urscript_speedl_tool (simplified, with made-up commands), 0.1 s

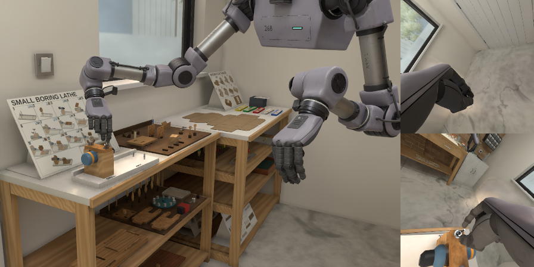R -310 335 1188, 1 100 -2, 48 -2 -88, 6, tips 15 31 124, 22 62 126, 5 44 74, -11 40 66, -27 38 59. L 208 280 745, 11 99 -12, 87 -4 50, 0, tips 15 -41 124, 21 -51 125, 5 -50 125, -11 -51 122, -29 -52 109. Base. Camera 493, 1 25 97, 100 -4 0

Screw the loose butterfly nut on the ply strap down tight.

right: speedl(in_tool([-0.004, -0.001, 0.059, -0.07, -0.02, 0.22]), a=5)
right: rq_move(239)
right: set_thumb([0.000, 0.000, 0.000])
right: set_index([0.000, 0.000, 0.000])
right: set_middle([0.000, 0.000, 0.000])
right: set_ring([0.000, 0.000, 0.000])
right: set_little([0.000, 0.000, 0.000])
left: speedl(in_tool([0.000, 0.000, 0.000, 0.00, 0.00, 0.00]), a=5)
left: rq_move(255)
left: set_thumb([0.000, 0.000, 0.000])
left: set_index([0.000, 0.000, 0.000])
left: set_middle([0.000, 0.000, 0.000])
left: set_ring([0.000, 0.000, 0.000])
left: set_little([0.000, 0.000, 0.000])
set_base([0.000, 0.000, 0.00])
